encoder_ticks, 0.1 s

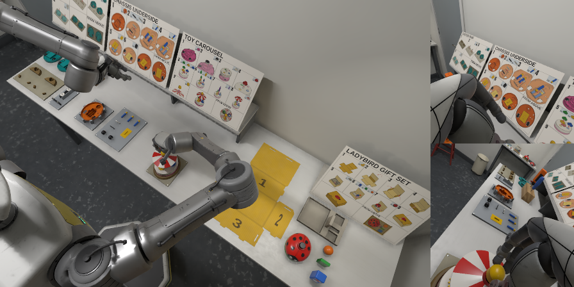R joints 86 44 -108 97 -68 19 148, 526 -1 965, 1 0 -100, 15 99 0, 18, tips 16 33 134, 26 68 135, 6 66 135, -11 47 60. L joints 130 64 -116 122 -112 74 -18, 602 200 1263, 55 -27 -79, -44 -90 0, 15, tips 15 -29 134, 16 -73 135, 7 -47 80, -11 -43 71. Torso joints 827. Base. Camera 201 -449 2015, 41 24 -88, 57 -82 4
3026,2549,816,3153,1276,2266,3737,18,16,33,134,26,68,135,6,66,135,-11,47,60,3523,2772,728,3431,777,2893,1845,15,15,-29,134,16,-73,135,7,-47,80,-11,-43,71,827,0,0,2048

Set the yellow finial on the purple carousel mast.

3079,2542,741,3172,1267,2188,3821,3,13,44,132,25,63,133,6,62,133,-11,47,60,3526,2770,727,3429,779,2892,1844,15,15,-29,134,16,-73,135,7,-47,80,-11,-43,71,825,0,0,2048
